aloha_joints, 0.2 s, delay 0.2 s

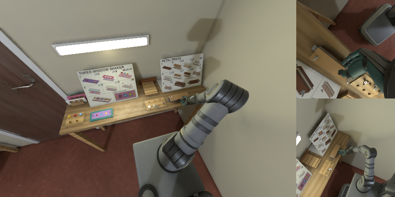R joints 66 35 18 115 55 22 83, 432 -281 884, 94 -3 -35, -34 12 -93, 17, tips 13 24 104, 17 55 106, 4 54 105. Torso joints 578. Base. Camera 12 138 1543, 59 -16 -79, -26 -96 0
[1.147, 0.609, 0.307, 2.014, 0.962, 0.376, 1.440, 0.21, 0.013, 0.024, 0.104, 0.017, 0.055, 0.106, 0.004, 0.054, 0.105, 0.578, 0.000, 0.000, 0.000]

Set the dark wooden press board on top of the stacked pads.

[1.150, 0.579, 0.306, 2.037, 0.961, 0.386, 1.446, 0.22, 0.013, 0.024, 0.104, 0.017, 0.054, 0.106, 0.004, 0.054, 0.105, 0.578, 0.000, 0.000, 0.000]
